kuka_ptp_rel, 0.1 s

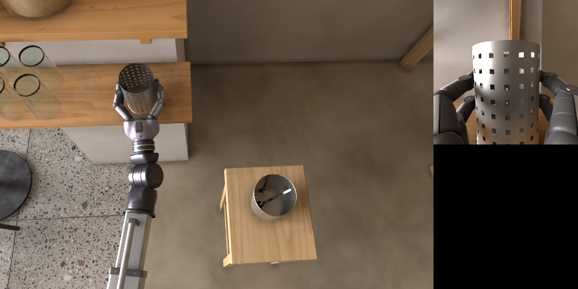R joints 9 117 117 144 -20 -53, 990 -97 1029, 96 5 28, 6 -100 0, 82, tips 19 -48 146, 18 49 147, -18 46 146, -18 -43 147. Torso joints 630. Camera 485 -249 1885, 36 -6 -93, -6 -100 4

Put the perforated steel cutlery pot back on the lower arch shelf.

PTP_REL {A1 0.02, A2 0.5, A3 0.5, A4 -0.61, A5 0.19, A6 0.58}
GRIP(67.0)
